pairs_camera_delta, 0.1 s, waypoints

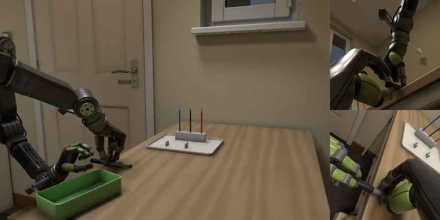R -176 156 898, 1 98 17, 49 -15 86, 6, tips 13 34 124, 22 55 125, 4 55 124, -11 43 56, -22 42 51. L -243 160 922, 93 4 -37, 2 99 16, 23, tips 15 -29 124, 24 -67 125, 6 -67 125, -10 -40 66, -21 -39 59. Base. Camera 317, -2 -99 -17

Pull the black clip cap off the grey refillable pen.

R: position x=+0 y=+10 z=+0 rotation rx=-0.2 ry=-0.2 rz=+0.4 grip=-6 thumb thumb_x=+6 thumb_y=+31 thumb_z=-14 index index_x=-1 index_y=-16 index_z=-7 middle middle_x=+1 middle_y=-12 middle_z=-6 ring ring_x=+1 ring_y=+1 ring_z=+1 little little_x=+0 little_y=+0 little_z=+0 | L: position x=+16 y=+1 z=-6 rotation rx=+0.1 ry=+0.0 rz=+0.2 grip=+1 thumb thumb_x=+0 thumb_y=+2 thumb_z=+0 index index_x=+0 index_y=+0 index_z=+0 middle middle_x=+0 middle_y=+0 middle_z=+0 ring ring_x=+0 ring_y=+0 ring_z=+1 little little_x=+1 little_y=+0 little_z=+0 | base forward=+0 left=+0 turn_left=+0.0
